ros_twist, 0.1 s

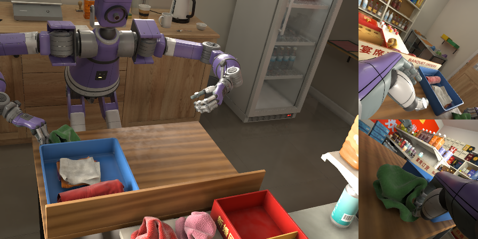R 409 -299 32, 33 34 -88, 54 70 47, 0, tips 14 39 125, 21 50 126, 4 51 127, -13 47 121. L 517 261 241, -17 -91 -37, -98 18 0, 40, tips 15 -19 124, 21 -75 126, 4 -74 126, -12 -75 122. Base. Camera 1634 -404 927, -75 41 -52, 39 91 16

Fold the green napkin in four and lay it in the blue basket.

right_twist: {linear: {x: 0.000, y: -0.001, z: 0.035}, angular: {x: -0.06, y: 0.03, z: 0.00}}
right_gripper: {position: 0.001}
right_thumb: {thumb_x: 0.000, thumb_y: 0.000, thumb_z: 0.000}
right_index: {index_x: 0.000, index_y: 0.000, index_z: 0.000}
right_middle: {middle_x: 0.000, middle_y: 0.000, middle_z: 0.000}
right_ring: {ring_x: 0.000, ring_y: 0.000, ring_z: 0.000}
left_twist: {linear: {x: 0.000, y: 0.000, z: 0.000}, angular: {x: 0.00, y: 0.00, z: 0.00}}
left_gripper: {position: 0.040}
left_thumb: {thumb_x: 0.000, thumb_y: 0.000, thumb_z: 0.000}
left_index: {index_x: 0.000, index_y: 0.000, index_z: 0.000}
left_middle: {middle_x: 0.000, middle_y: 0.000, middle_z: 0.000}
left_ring: {ring_x: 0.000, ring_y: 0.000, ring_z: 0.000}
cmd_vel: {linear: {x: 0.000, y: 0.000}, angular: {z: 0.00}}
